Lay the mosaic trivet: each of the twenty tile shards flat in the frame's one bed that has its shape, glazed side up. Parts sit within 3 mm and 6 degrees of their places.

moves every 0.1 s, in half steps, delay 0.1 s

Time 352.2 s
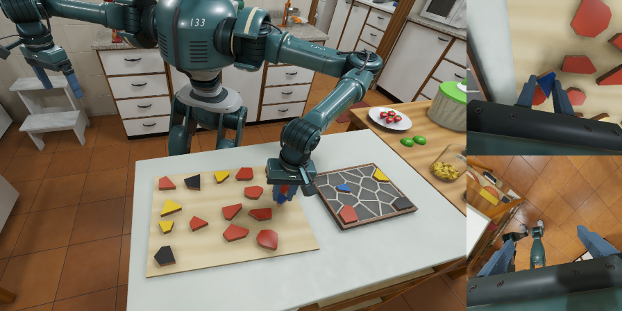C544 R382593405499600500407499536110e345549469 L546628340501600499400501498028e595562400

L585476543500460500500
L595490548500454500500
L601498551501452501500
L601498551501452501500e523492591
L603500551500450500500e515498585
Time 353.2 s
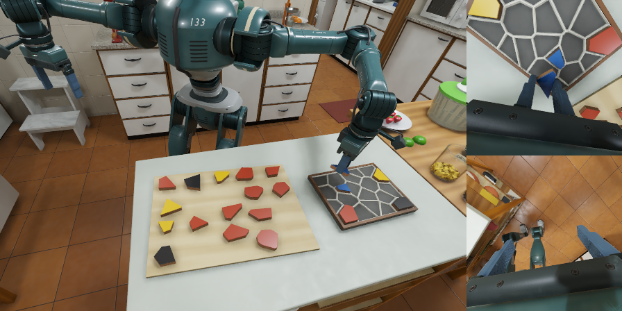C544 R382593405499600500407499536110e345549469 L595624364500600499432500427028e605558439

L574524537500464500500
L548526524500476500500e498506518
L522518509
L507506502
hold
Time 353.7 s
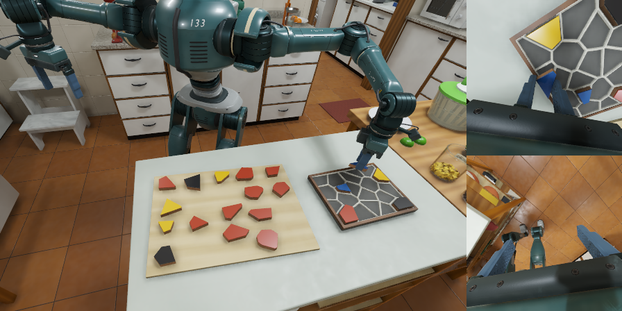C544 R382593405499600500407499536110e345549469 L612629372499600500455500411028e604558446

L497500500500500497500
hold
L500500500500500500500
hold
hold
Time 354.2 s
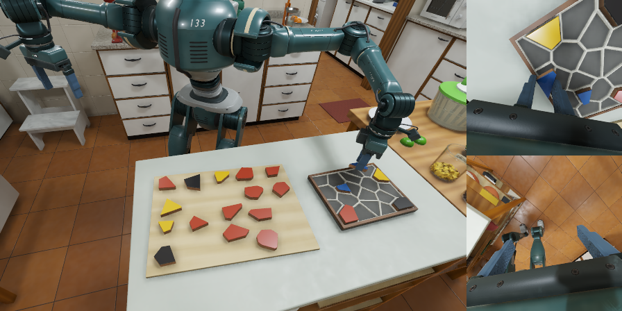C544 R382593405499600500407499536110e345549469 L612629372500600500455500411028e604558446

L500506500
L500514500500500497500
L500520500
L500522500
L501520501
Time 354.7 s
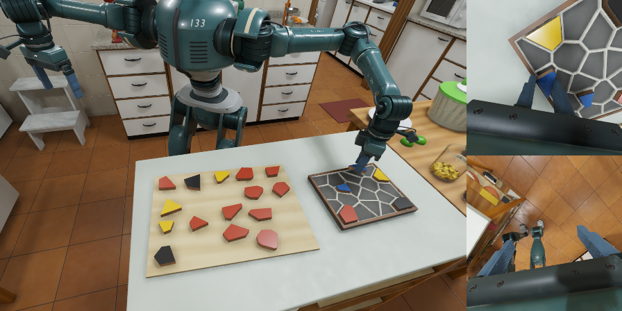C544 R382593405499600500407499536110e345549469 L612633372501600500455501411028e604558445

L500516500
L500508500
L500504500500500500506
hold
hold
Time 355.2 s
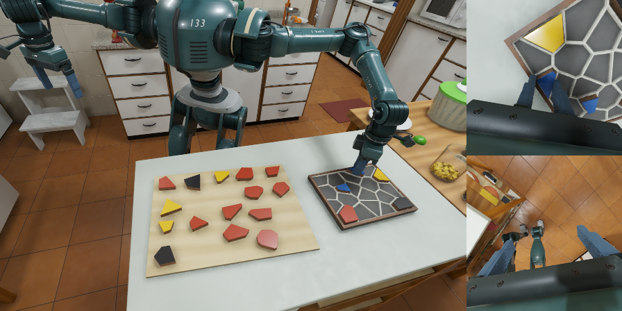C544 R382593405499600500407499536110e345549469 L612635372501600500455501411030e604558444

hold
L500498500
L500488500
L499476499
L489470494
L476468487500500500519e500502497
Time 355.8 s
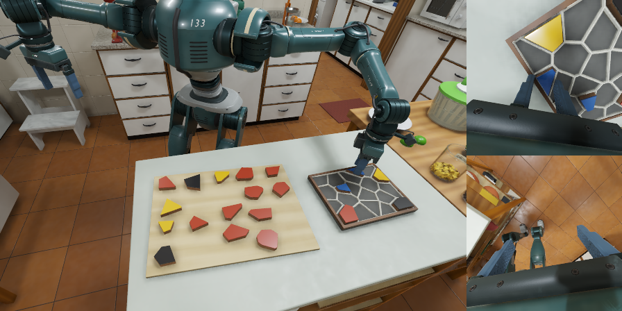C544 R382593405499600500407499536110e345549469 L612633372501600500455501411034e604557445

L451472472500498500500e502504482
L427476459e504506466
L405486447500496500500e503506445
L393494439
L387498436500496500500
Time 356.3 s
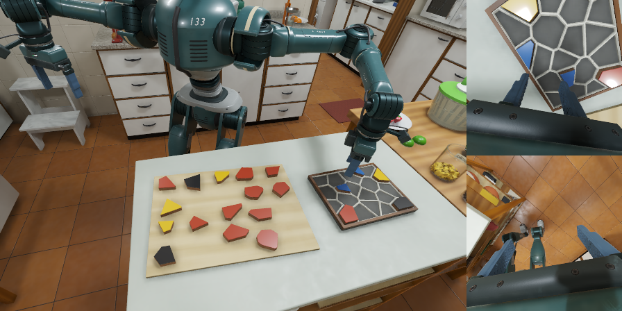C544 R382593405499600500407499536110e345549469 L594626362501600500457500410053e605558434

L386498435501496501500
L386500435501496501500
L386500435500496500500
L387500436500494500500
L387500436
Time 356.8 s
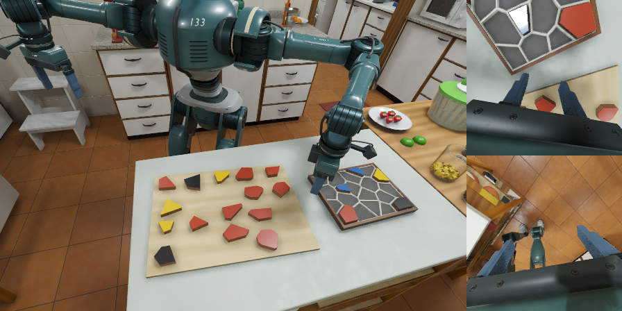C544 R382593405499600500407499536110e345549469 L563626345501600500460501408053e599561407

L386500435499496501500
L386500435499496501500
L387500434499496501500e430508406
L387504434499496501500e419504409
L386508435499496501500e412502416
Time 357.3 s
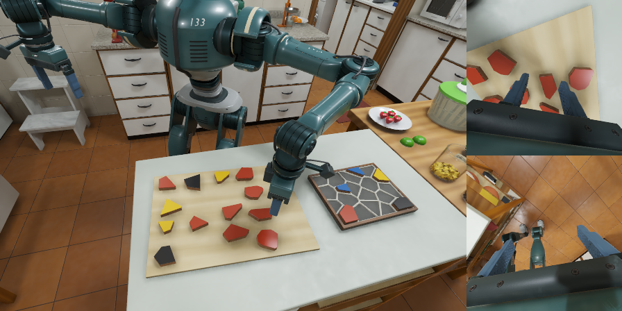C544 R382593405499600500407499536110e345549469 L533626328500600500464500407053e581564381

L393512439500496500500
L418516454
L447520470499498501500
L479516487
L496506496
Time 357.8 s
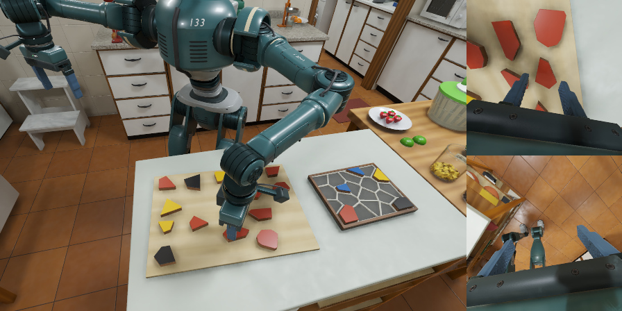C544 R382593405499600500407499536110e345549469 L511630316500600500467500406053e564566369

hold
hold
L501510499
L501520499499500499500
L501528499
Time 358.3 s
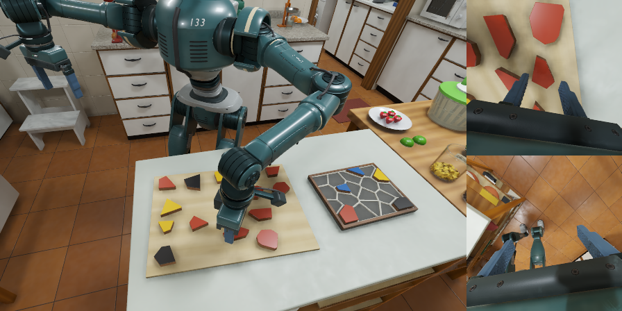C544 R382593405499600500407499536110e345549469 L511633316500600500467500406053e564566369

L500528500
L500520500
L500508500500500500497
hold
hold
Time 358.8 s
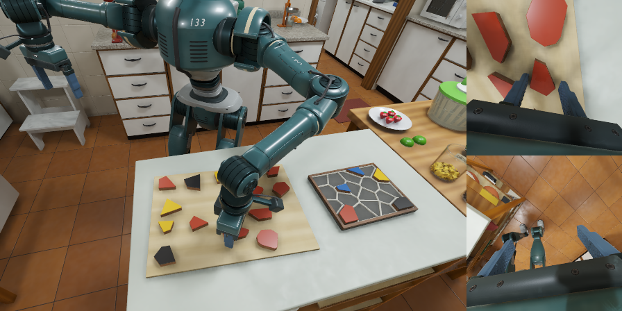C544 R382593405499600500407499536110e345549469 L511637315501600499467500406050e563568368

L500500500500500500497
hold
L500500500500500500497
hold
L500500500500500500497
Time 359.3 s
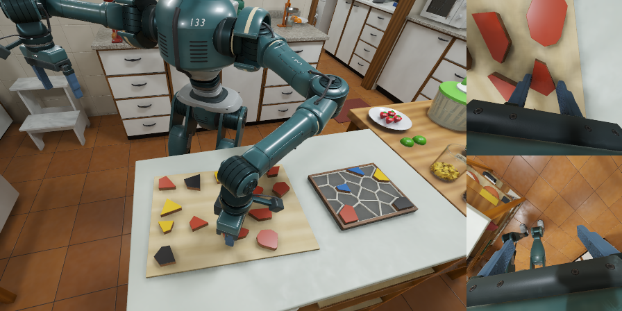C544 R382593405499600500407499536110e345549469 L511637315501600499467500406044e563568368

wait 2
L500498500
L500488500
L501474501
L513460505500502500500
L527452508500506500500
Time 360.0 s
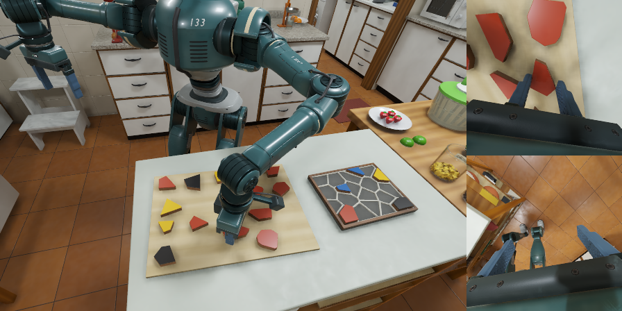C544 R382593405499600500407499536110e345549469 L511634316501600499467500406043e564567369

L552454517500512500500
L577464526500518500500
L600478535500524500500
L612488540500528500500
L619496541503528500500
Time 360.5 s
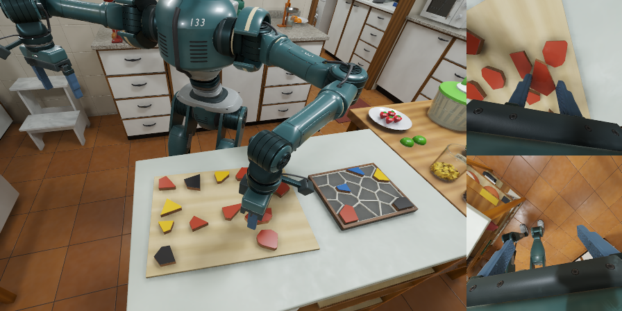C544 R382593405500600500407499536110e345549469 L527624321501600499455499411043e577563378

L621500540503528500500
L621500540500528500500
L619500541500528500500
L619500541500528500500
L618500540500528500500
